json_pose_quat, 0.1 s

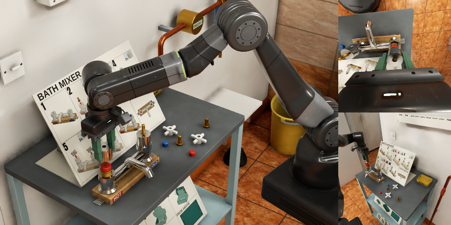R 431 497 159, 0 0 -100, -18 98 0, 41. Base. Camera -501 1161 1046, 59 -58 -56, -70 -72 0
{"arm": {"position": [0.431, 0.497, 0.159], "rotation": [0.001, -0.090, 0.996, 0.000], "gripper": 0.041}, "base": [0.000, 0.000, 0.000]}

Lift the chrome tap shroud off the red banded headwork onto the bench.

{"arm": {"position": [0.424, 0.496, 0.183], "gripper": 0.032}}
